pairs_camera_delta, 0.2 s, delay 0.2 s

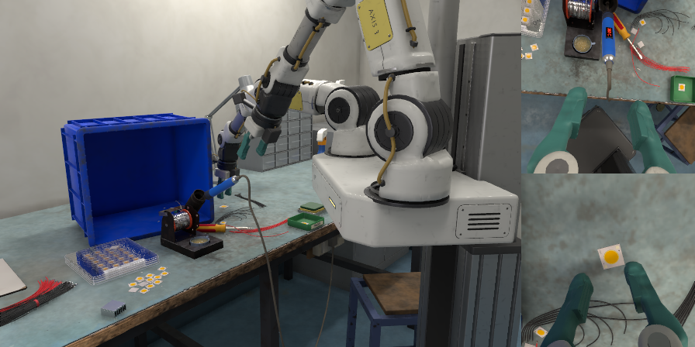R -126 68 1523, -11 95 30, 50 -20 84, 31. L -20 -54 1033, -33 71 62, 78 -17 61, 40. Camera 465, -2 -97 -23

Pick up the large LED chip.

R: position x=-4 y=+15 z=+10 rotation rx=+0.4 ry=-0.1 rz=+0.5 | L: position x=+7 y=-3 z=+9 rotation rx=+0.9 ry=+2.4 rz=+2.5
